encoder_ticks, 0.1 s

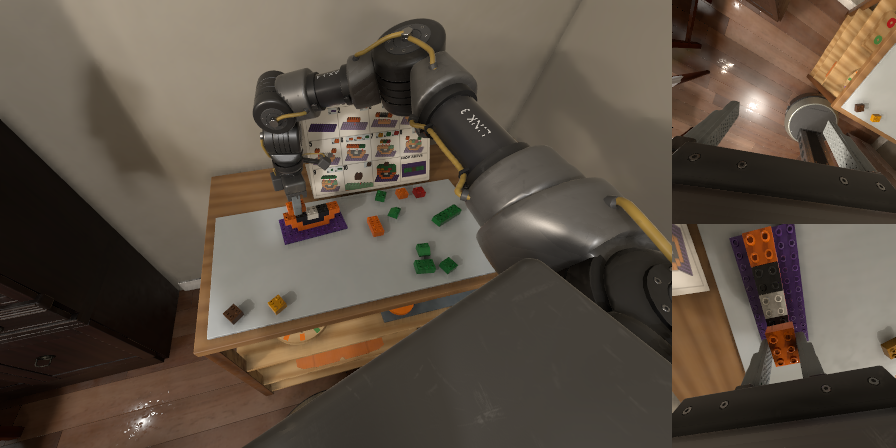R joints 101 18 -114 81 -71 14 72, 593 -188 113, -1 0 -100, -99 17 1, 31. L joints 146 39 -138 95 -81 40 131, 495 406 375, 0 0 -100, 0 -100 0, 110. Torso joints 684. Base. Head -30 50. Camera 117 -37 615, 56 -32 -77, -50 -87 0
3192,2255,747,2964,1239,2202,2866,31,3714,2494,478,3134,1125,2498,3541,110,684,0,0,2048,1706,2617

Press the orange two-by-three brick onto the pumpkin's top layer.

3176,2233,750,2931,1246,2197,2878,0,3714,2494,480,3135,1125,2498,3543,110,684,0,0,2048,1707,2617
